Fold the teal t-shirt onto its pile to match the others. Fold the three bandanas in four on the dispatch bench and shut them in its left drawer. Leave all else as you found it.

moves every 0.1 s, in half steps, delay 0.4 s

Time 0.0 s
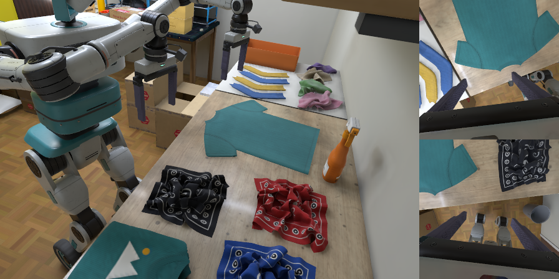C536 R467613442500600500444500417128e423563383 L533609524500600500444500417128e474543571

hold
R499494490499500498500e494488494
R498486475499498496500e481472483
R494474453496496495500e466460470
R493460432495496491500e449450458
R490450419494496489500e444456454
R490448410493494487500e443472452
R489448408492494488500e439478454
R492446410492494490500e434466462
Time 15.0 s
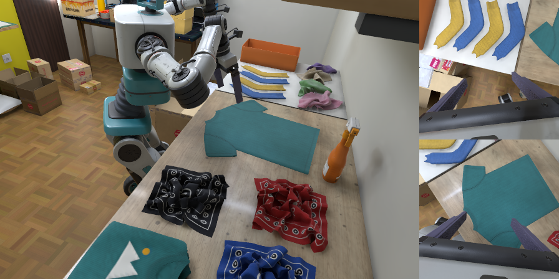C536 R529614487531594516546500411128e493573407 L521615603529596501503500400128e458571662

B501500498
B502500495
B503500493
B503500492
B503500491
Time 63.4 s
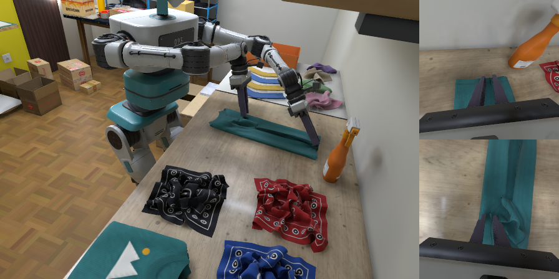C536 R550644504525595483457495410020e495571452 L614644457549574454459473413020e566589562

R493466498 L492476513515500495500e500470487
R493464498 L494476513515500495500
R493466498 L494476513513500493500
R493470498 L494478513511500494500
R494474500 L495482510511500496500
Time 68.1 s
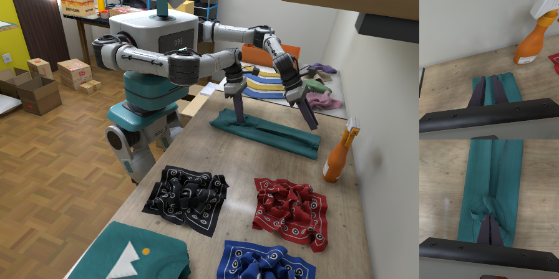C536 R545646490526596487457500410002e488573436 L610631465558577473457500410020e566577558

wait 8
R506496506
R513492512
R517490517
R520492521499500498500
R521496522
R521500522
R519504519
R514504516
R508502510
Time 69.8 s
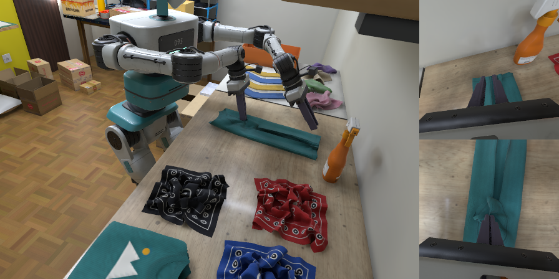C536 R548645494526596487457500410002e490572440 L610631465558577473457500410020e566577558

hold
hold
hold
R499496496
R495490491
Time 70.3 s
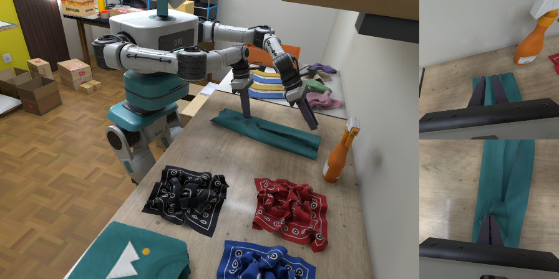C536 R552645499527595487457500410002e493573445 L611631465558577473457500410020e566577558

R491480486
R488474483
R485478480
R482488479
R481498477
R479504476
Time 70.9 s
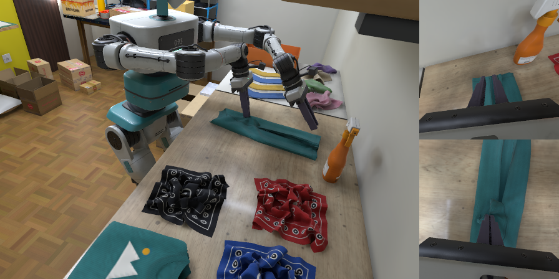C536 R551642496527595487457500410002e492572443 L611631465558577473457500410020e566577558

R480514479501500502500
R484522484
R488522491
R492516496
R496508499
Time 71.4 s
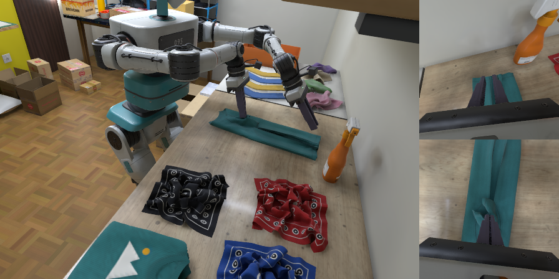C536 R546641490527595487457500410002e488570436 L610631465558577473457500410020e566577558

hold
hold
hold
hold
R498496494
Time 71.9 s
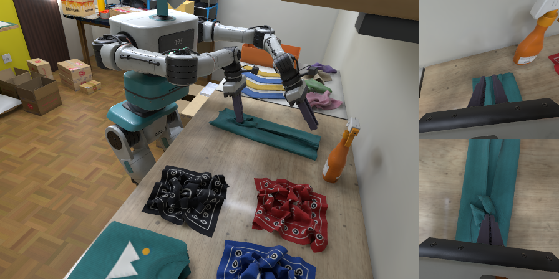C536 R543645489526596488457500410002e486572434 L611631465558577473457500410020e566577558

R493492492499500498500
R490492491
R492496490
R494504489
R495508491
R496508495
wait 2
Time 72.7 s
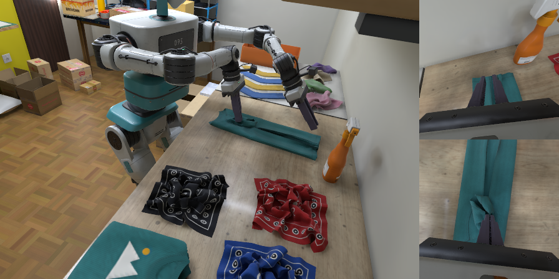C536 R542643487527595487457500410002e485571431 L610631465558577473457500410020e566577558

hold
hold
hold
R500500500498500501522
hold
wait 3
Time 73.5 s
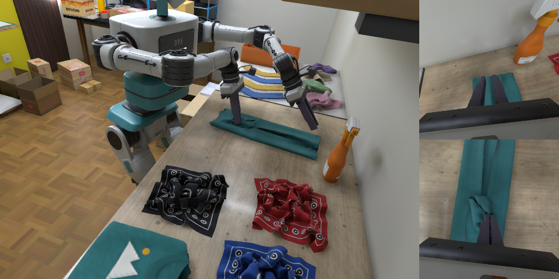C536 R541645486527595487457500410002e484572430 L611631465558577473457500410020e566577558

hold
hold
hold
hold
hold
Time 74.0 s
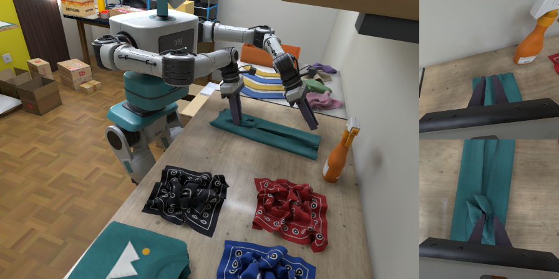C536 R541645486527595487457499410024e484571431 L610631465558577473457500410020e566577558

R499492503
R501478508
R503468516
R507464525
R512462534
R516468541
R518474540
R514480533
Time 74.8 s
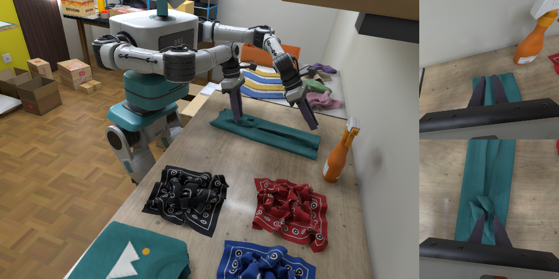C536 R541640488527595487457500410024e485569432 L610631465558577473457500410020e566577558

R509486525
hold
hold
hold
hold
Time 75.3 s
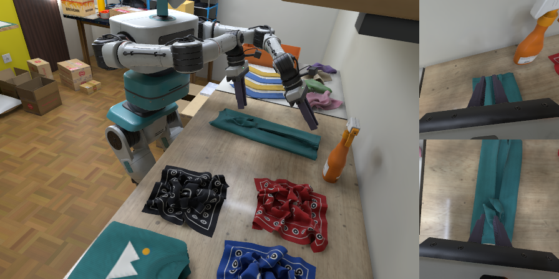C536 R545632498527595486457499410024e489565441 L611631465558577473457500410020e566577558

R516510497501498502503
R530518496
R541526496502500499500
R543532496
R534542494
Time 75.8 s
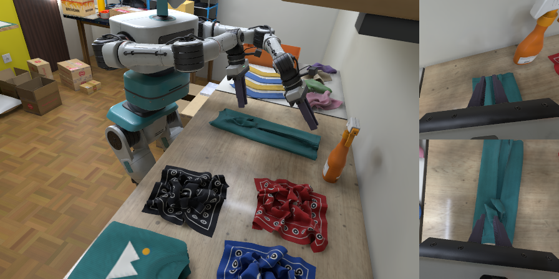C536 R546632498527595487457499410024e490565442 L610631465558577473457500410020e566577558

R520550497
R508548499
R504538499
R502522499
R500508500500500500497
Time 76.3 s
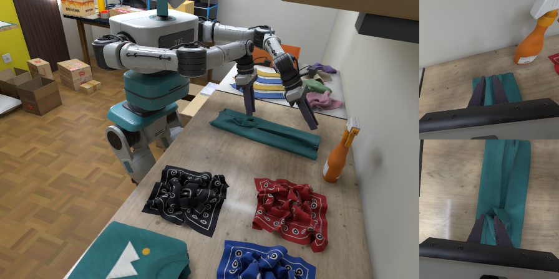C536 R556641497526596488457500410027e492570446 L611631465558577473457500410020e566577558

hold
hold
R500500500500500500496
hold
R500500500500500500503
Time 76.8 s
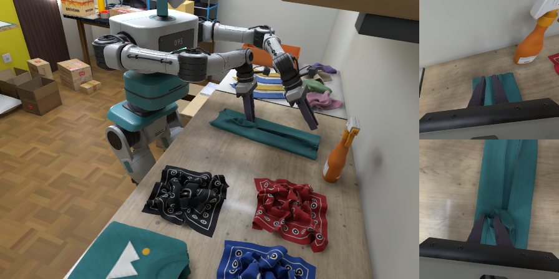C536 R556648497527596488457500410027e493574446 L610631465558577473457500410020e566577558

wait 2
R500500500500500500490
R500500500500500500490
R500500500500500500490
R500500500500500500492
R500500500500500500494
R500500500500500500492
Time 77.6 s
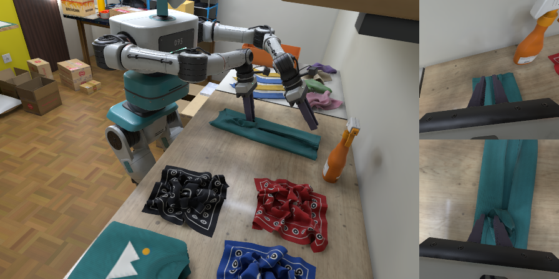C536 R556648497526596487457500409026e493575446 L610631465558577473457500410020e566577558

R500500500500500500495
hold
hold
hold
hold
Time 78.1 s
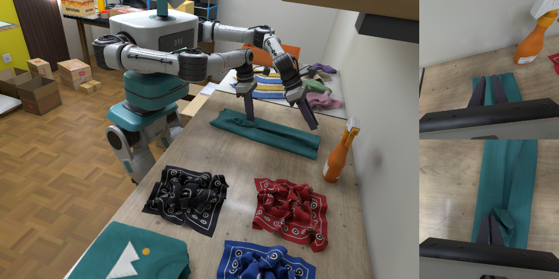C536 R556648497526596487457500409004e493575446 L610631465558577473457500410020e566577558

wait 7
R498496505
R495490510
R491486516
R488486519
R485492522
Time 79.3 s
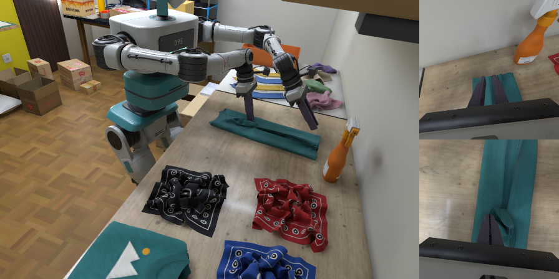C536 R556648497526596487457500410002e493574446 L610631465558577473457500410020e566577558

R483498525500502500500
R483504525
R485506522
R485506518
R488504515
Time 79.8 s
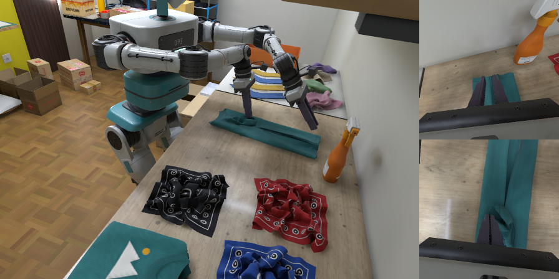C536 R553645502527596487457500410002e494573449 L610631465558577473457500410020e566577558

R494502508
hold
hold
hold
hold
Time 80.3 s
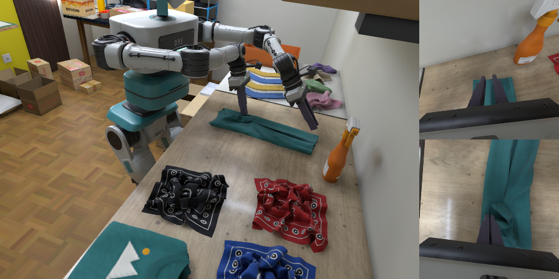C536 R550646507527596487457500410002e495573451 L610631465558577473457500410020e566577558

R500500500500500500524
hold
hold
hold
hold
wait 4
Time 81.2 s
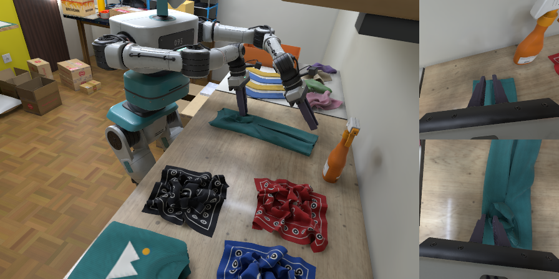C536 R549646507527596487457500410026e495573451 L610631465558577473457500410020e566577558

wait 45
R500498500
R497490499
R497482499
R497476499
R497472499502498499500
R496472499
R496478501
R500488500
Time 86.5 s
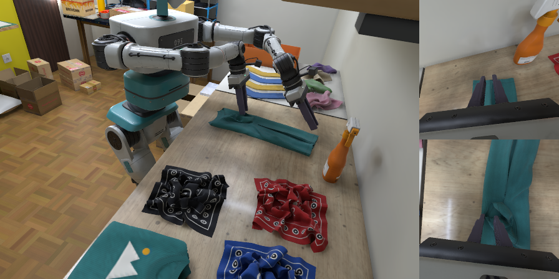C536 R549644507527596487457500410026e494572450 L610631465558577473457500410020e566577558

hold
R500500500
hold
hold
hold
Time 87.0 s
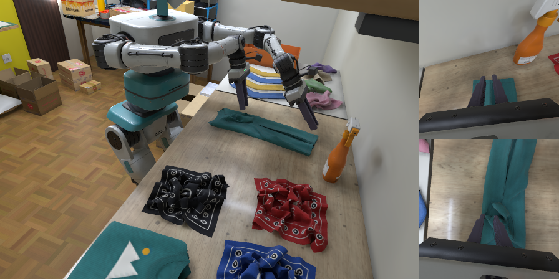C536 R548638507527596488458501409026e494569449 L610631465558577473457500410020e566577558

R498500494500500500481
R494498489
R489498481
R483498474
R479498469498500501500
R477498466
R476498462
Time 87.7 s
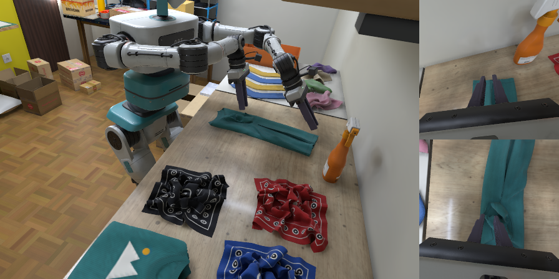C536 R548638505527596488457501410026e493569448 L611631465558577473457500410020e566577558

R475496460
R476496462498502501500
R477500464
R475512466
R477524472
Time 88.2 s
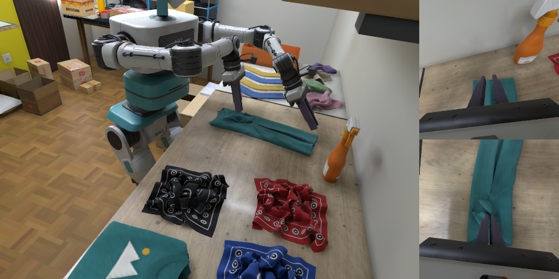C536 R542637496527595488458500409004e489568439 L611631465558577473457500410020e566577558

R486536486
R498540501
R512528515
R523514524
R530506530
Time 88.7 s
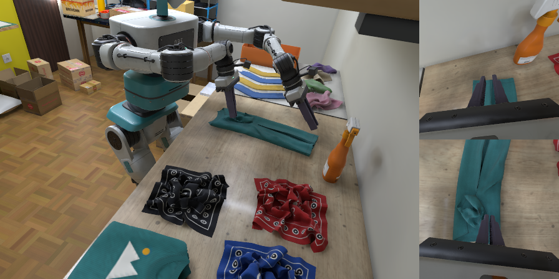C536 R535640487527595487457500410004e483568430 L610631465558577473457500410020e566577558

R532502531
R534500530500500500497
R532500531
R529500528
R525500523502500499509
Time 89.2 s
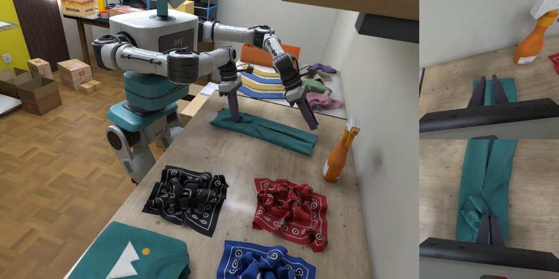C536 R540646493526595486457499410004e487572435 L610631465558577473457500410020e566577558

R518500515
R512500511
hold
hold
hold
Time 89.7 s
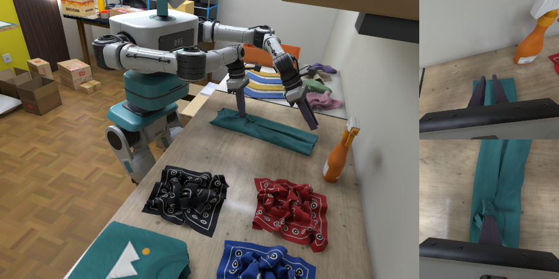C536 R548646500526596487456499410000e492573444 L610631465558577473457500410020e566577558

hold
hold
hold
hold
hold
hold
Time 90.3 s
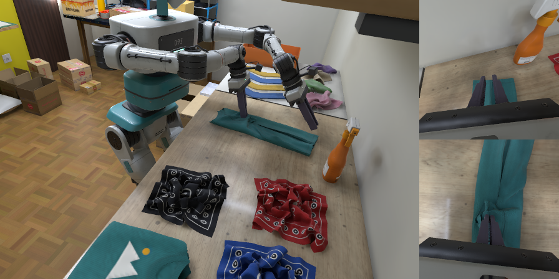C536 R549646501526596487456500410003e493573446 L610631465558577473457500410020e566577558

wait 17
R500494500
R499488498499498498500
R499480496
R498474494
R498476488
R495482480
R494492470
R493500462
R492504460
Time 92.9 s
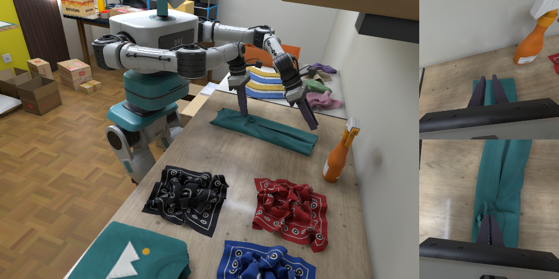C536 R549642500527595487457500410003e492571445 L610631465558577473457500410020e566577558

R493506462
R494514470
R496526482
R499534490
R497534492
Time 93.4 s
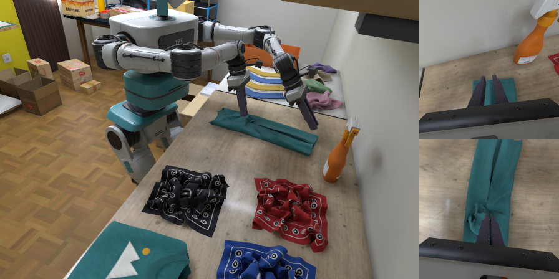C536 R547640492527595487457500410003e488570438 L610631465558577473457500410020e566577558

R494522483
R488510472
R487504464
R487502462
R488500466
